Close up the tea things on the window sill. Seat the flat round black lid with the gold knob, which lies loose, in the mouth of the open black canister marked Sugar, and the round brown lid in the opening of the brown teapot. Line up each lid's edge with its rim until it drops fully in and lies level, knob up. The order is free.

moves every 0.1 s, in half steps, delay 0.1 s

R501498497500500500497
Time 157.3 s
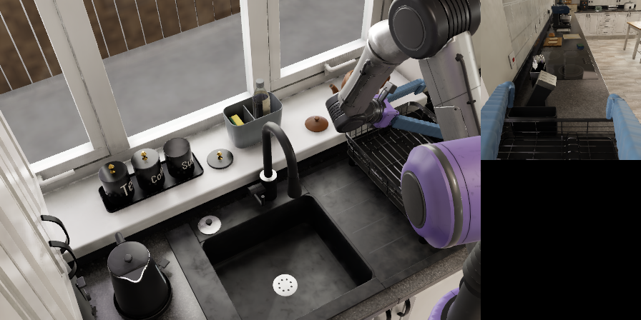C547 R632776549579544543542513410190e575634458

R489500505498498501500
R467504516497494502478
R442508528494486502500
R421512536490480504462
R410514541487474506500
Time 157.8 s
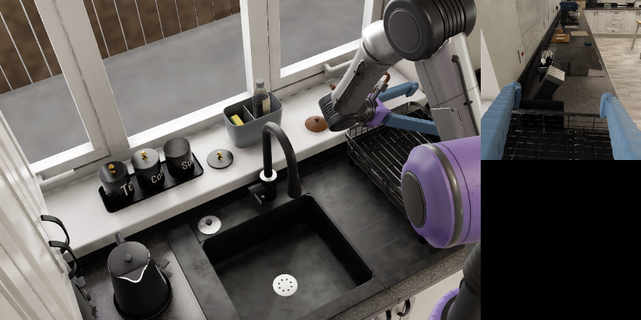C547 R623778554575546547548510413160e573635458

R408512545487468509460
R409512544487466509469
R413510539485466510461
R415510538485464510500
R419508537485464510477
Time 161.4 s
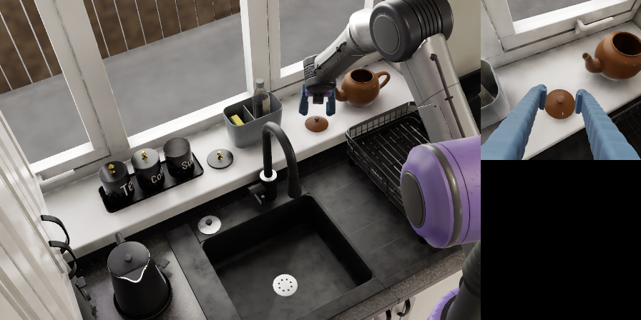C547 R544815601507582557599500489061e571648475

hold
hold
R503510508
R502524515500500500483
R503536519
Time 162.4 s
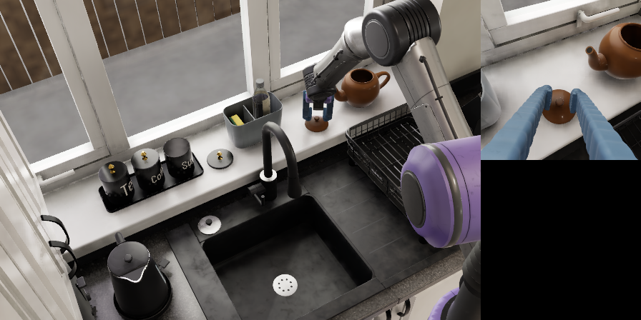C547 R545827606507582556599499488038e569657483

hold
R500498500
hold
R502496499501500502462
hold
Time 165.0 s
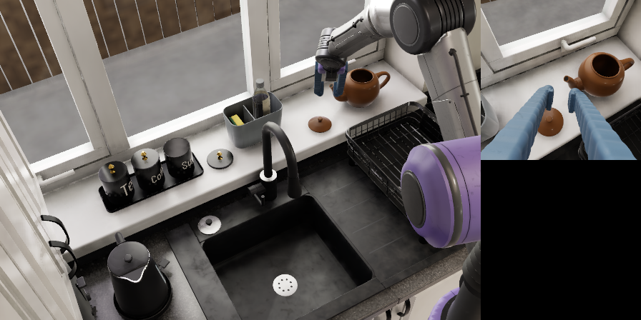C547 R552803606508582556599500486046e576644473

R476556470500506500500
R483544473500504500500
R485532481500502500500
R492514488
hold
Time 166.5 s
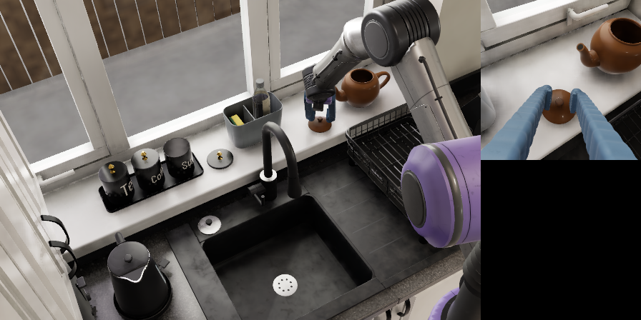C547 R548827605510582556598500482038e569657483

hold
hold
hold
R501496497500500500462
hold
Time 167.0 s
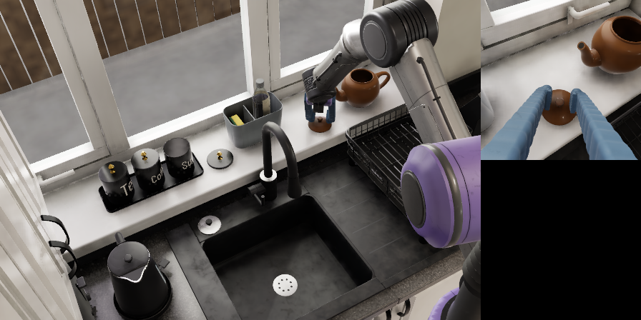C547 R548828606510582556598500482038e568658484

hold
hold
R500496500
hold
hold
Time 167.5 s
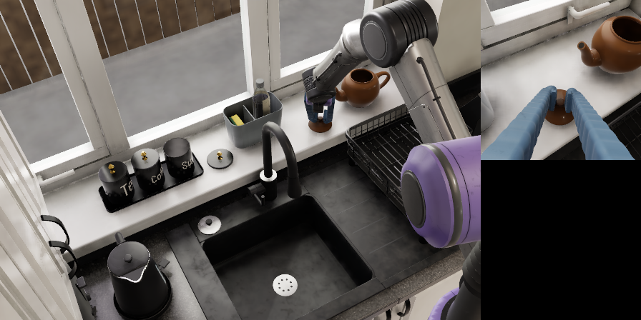C547 R548828606510582556598500482018e568658484

hold
R501474497
R502446496
R505416492
R508396495
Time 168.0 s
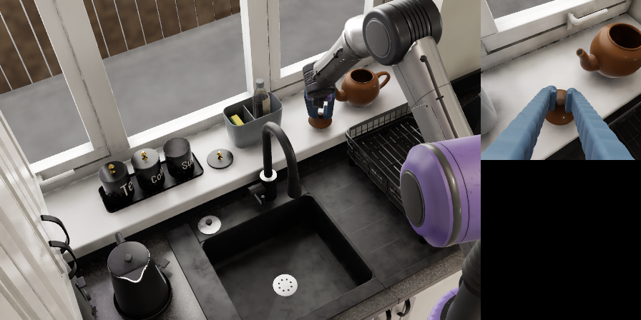C547 R548819606510582557598500482018e571652479

R517390501
R529394508499500498500
R548408524
R567428538500498500500
R580458551
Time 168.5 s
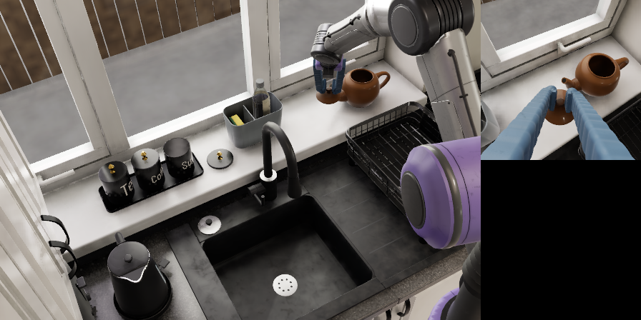C547 R556795609510582556598500482018e578642471

R584484558
R581504557
R571512552503500498500
R554510539
R536504527
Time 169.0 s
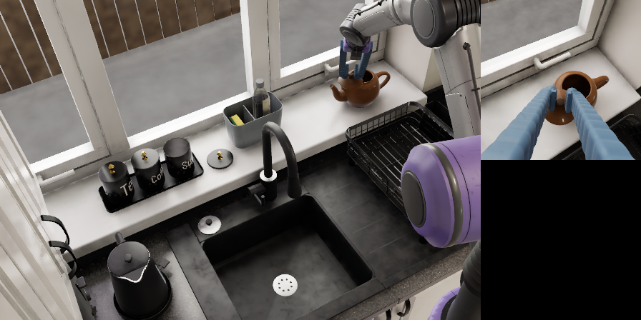C547 R576795624509583556599500483018e590644478

R519500512
hold
hold
hold
hold
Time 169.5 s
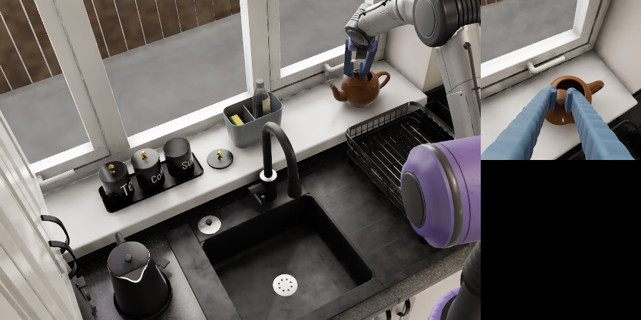C547 R580795627510582557599500483018e592646481

R511496510
R520496520
R527498531
R529500534
R525502532
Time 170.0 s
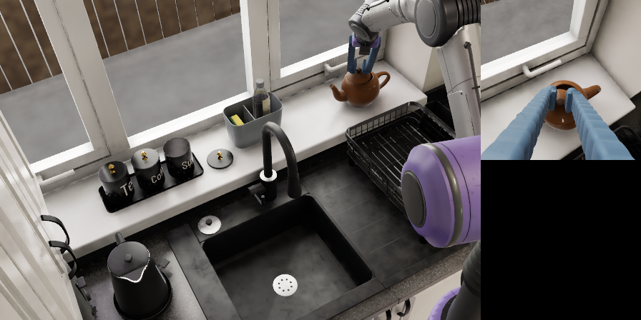C547 R584796633510583556599500483018e595650485

R521504525
R513504517
R509504511
R506506506
R504508502
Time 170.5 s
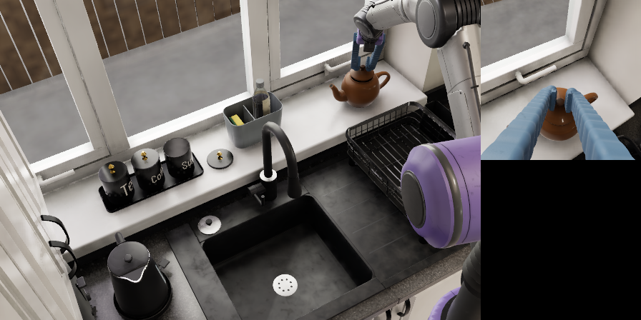C547 R588799638510582556599500483018e596653489

R502512499
R501514497
R501508497
hold
hold
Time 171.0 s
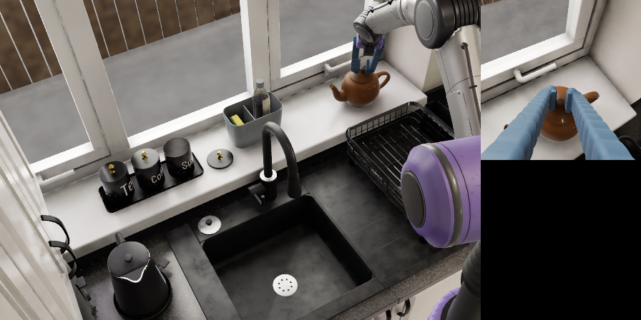C547 R588801638510582557599500483018e596654490

R501500497500500500520
hold
hold
hold
R500492496
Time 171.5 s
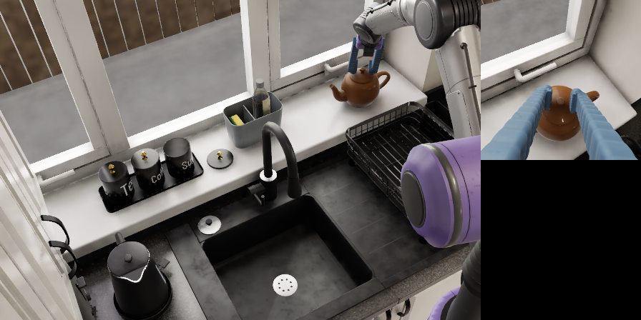C547 R588802638510582556599500483038e596654490

R491478487
R477462475
R455450455500498500500
R436448441500498500504
R425452438500496500500
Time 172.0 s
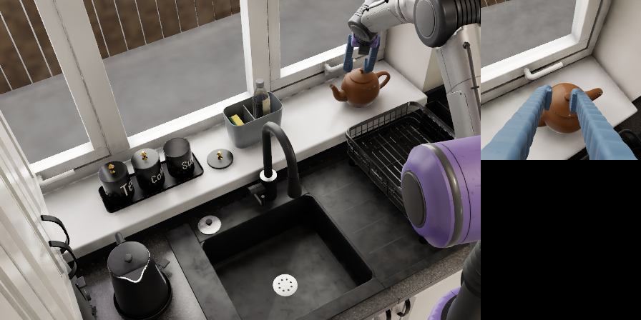C547 R579793630509581557599500484042e592647481

R420458437497494499504
R417464437497492499500
R414468436498492501504
R413470434498490501500
R413474434496490500504
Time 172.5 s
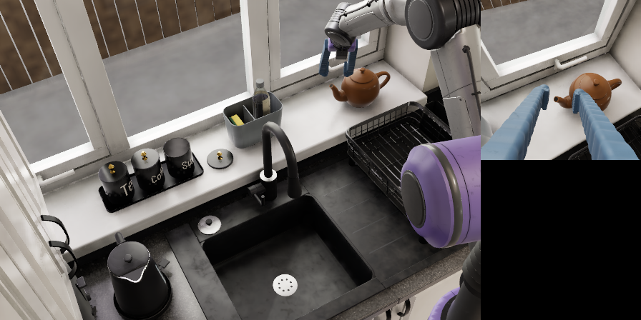C547 R555784613505581558600500491050e584637467

R411478435497488502500
R410482436498488501503
R411482435498488501500
R410486436497486502500
R409490439497486502500
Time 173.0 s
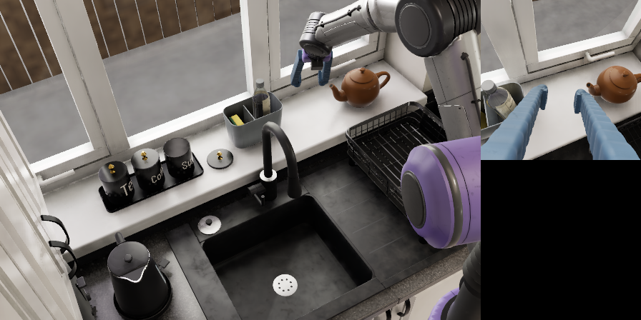C547 R531779596499581558600499502057e577632456

R409492439498486501504
R406496439498486501500
R406500439498486501500
R409506442497486502500
R406510441497486502500
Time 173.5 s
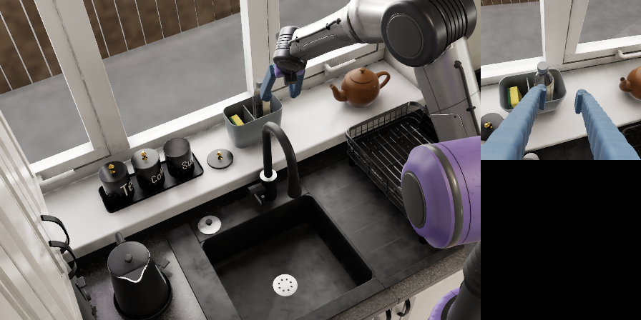C547 R508779581493581558599499513061e570631450

R407516443498486501500
R408522445499486503500
R408530449499488503500
R409536454499488503500
R410548460498488501500
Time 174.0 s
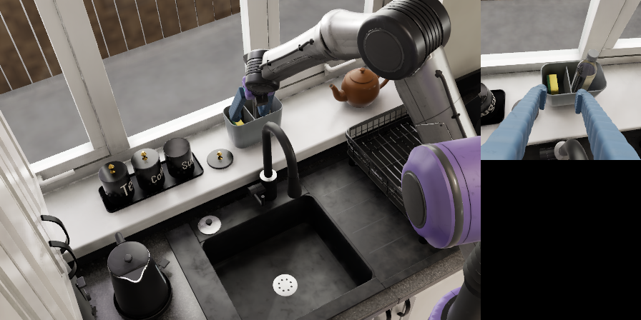C547 R483785567487582556597499524061e559634446

R416558465498488501500
R426570476499490503500
R436578486499492503500
R448580497499494503500
R465576508500494504500
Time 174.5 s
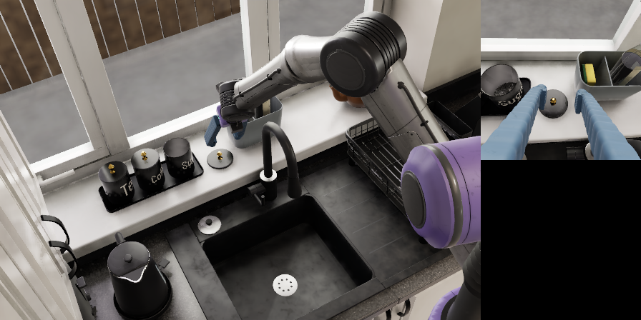C547 R462804561483582554595498531061e544645449

R481560512
R492538510
R497516507
hold
R503494501500500500500
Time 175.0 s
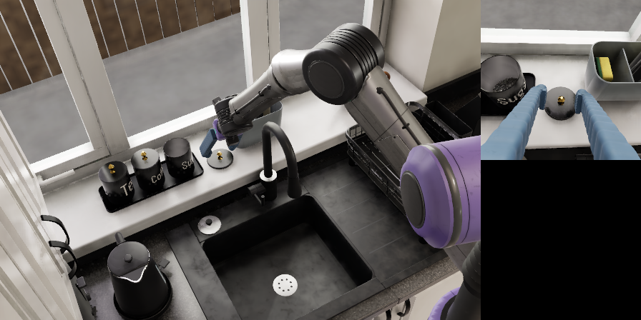C547 R458817563481582554594500533061e537654455

hold
hold
R499510506
R498526511500500500483
R496536517
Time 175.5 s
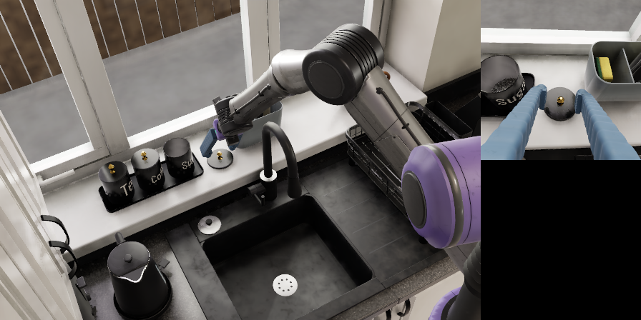C547 R458819564481582554594500533061e536655456

R497536518501500502479
R498530515501500502500
R496524509
R497516507
R499510503
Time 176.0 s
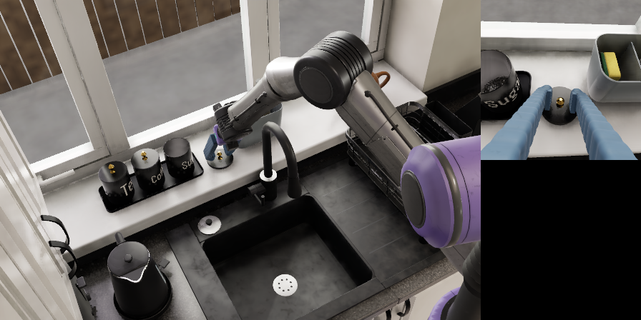C547 R457828568481582554594500533037e533662461

hold
R499496498
hold
R502496499500500500462
hold
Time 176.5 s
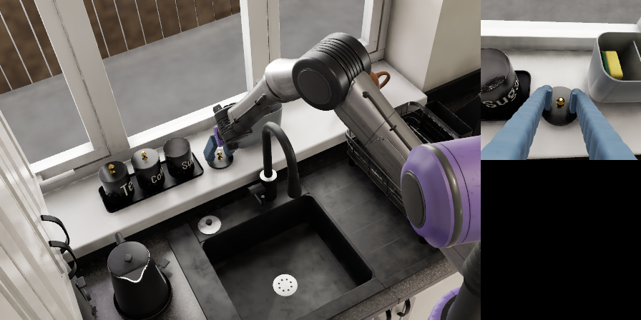C547 R457830569481582554594500533032e532664462

hold
hold
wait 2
R500476496
R500454493
R502430485500496500500
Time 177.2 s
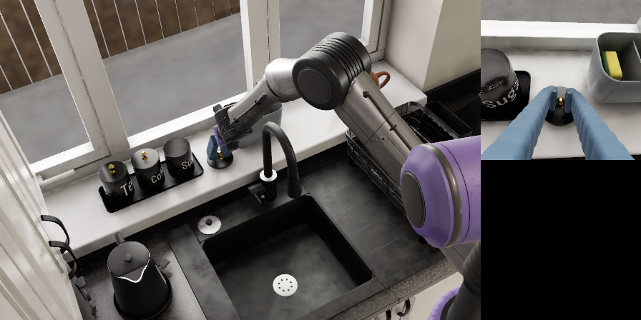C547 R456827569481582554594500533016e534661460

R499416479500492500500
R492410472499488498500
R485412465499486498500
R470418457500484500500
R458426456498482501500
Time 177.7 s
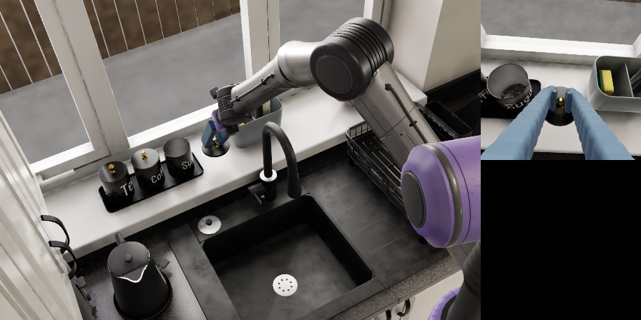C547 R454807563477582553591500541016e541649453

R440448458497482499500
R427470459497482499500
R422492467501486502500
R433504476501488502500
R451506486
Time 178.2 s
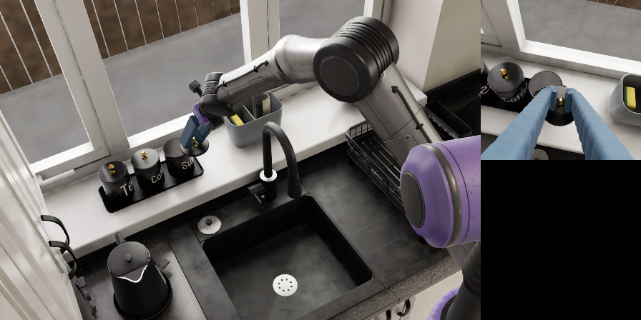C547 R438796552470582548584499554016e539646446

R468504494499494503500
R485502498
R494498499
R501496497501500502500
R501496497
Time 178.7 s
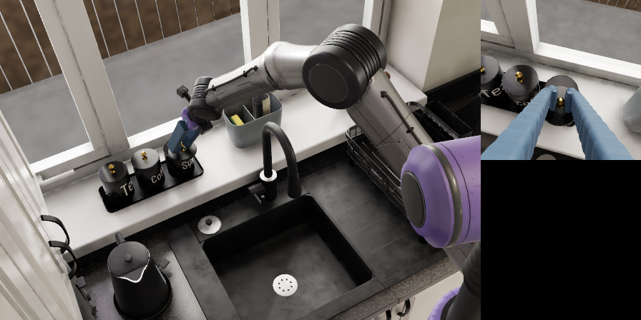C547 R429798551467582546582500557016e536650447

hold
hold
R490496514
R481496529
R478502536
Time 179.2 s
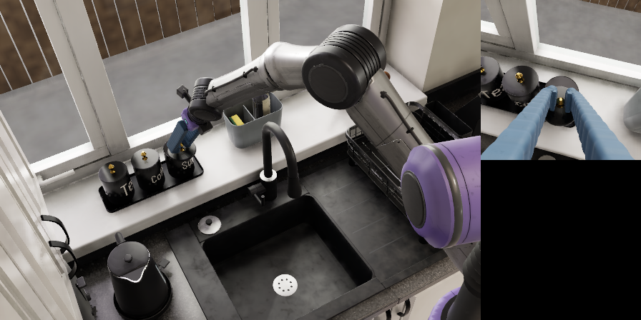C547 R428798552467582547582500557016e535650448

R479504535
R484504527
R491506515
R495506508
R498504501
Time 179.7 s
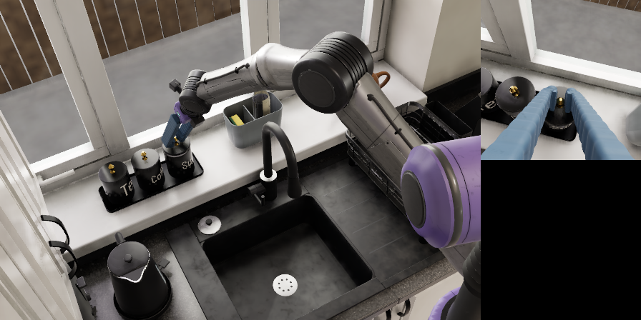C547 R423800560468582546582500557016e531657453

R501502497
R501504497
R501506497
R502508499
hold
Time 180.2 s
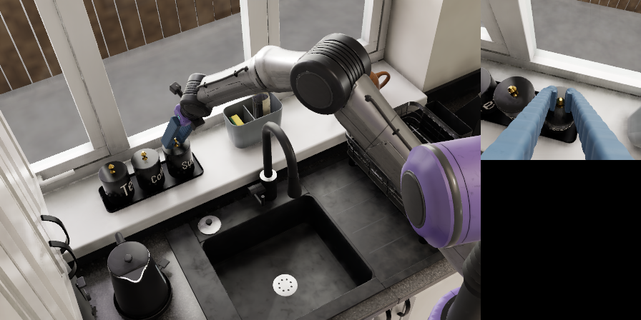C547 R423803560467582547582500557016e530658454

hold
hold
R501498497500500500522
hold
hold
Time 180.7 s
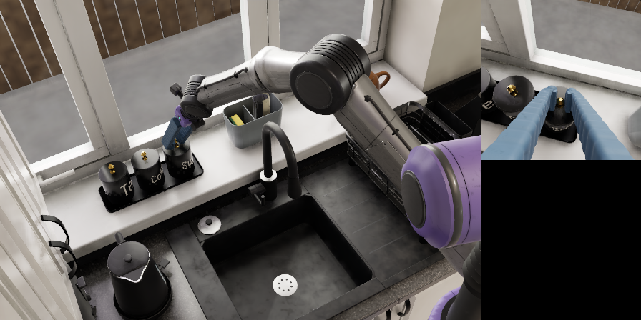C547 R423803560467582547582500557021e530659454

hold
R501492497
R505474492
R511452484500500500528
R521426470
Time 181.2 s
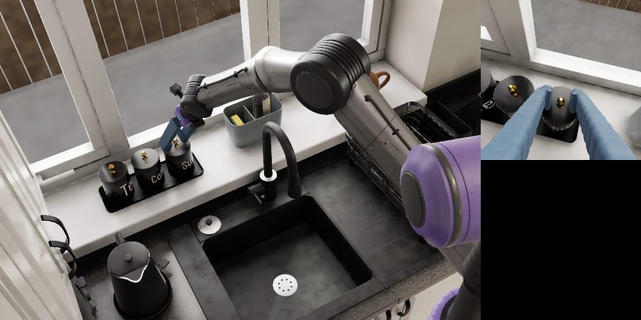C547 R423801559467582547582500557038e532656452

R527410461500500500540
R530410457499500498535
R529422460499500498517
R521440470
R517458478
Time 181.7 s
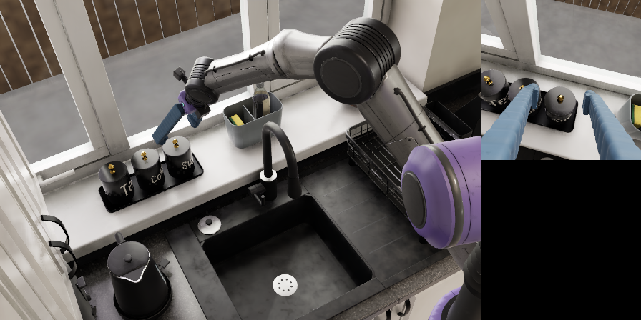C547 R430780550466581547582500558095e543641441

R509476487
hold
R500498500
hold
hold
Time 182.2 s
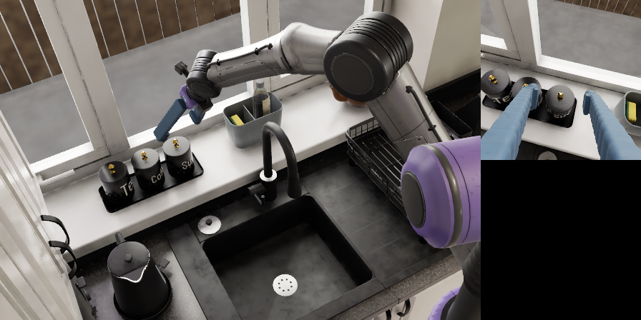C547 R431776548467582547582500558095e544640440

hold
hold
hold
hold
hold
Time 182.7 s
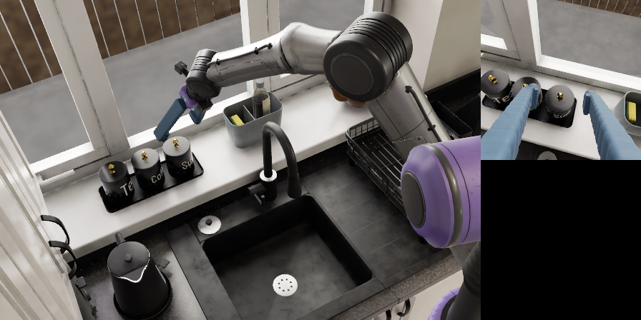C547 R431776548467582547582500558095e544640440

hold
hold
hold
hold
hold
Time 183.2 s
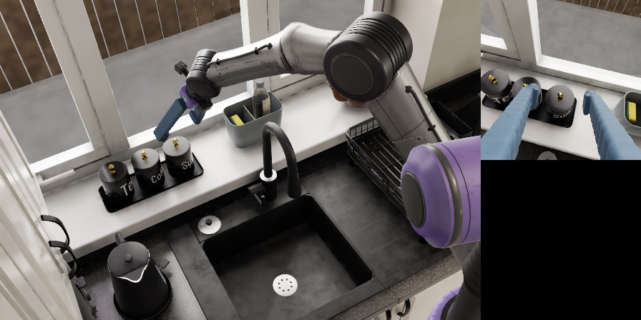C547 R431776548467582547582500558095e544640440

done
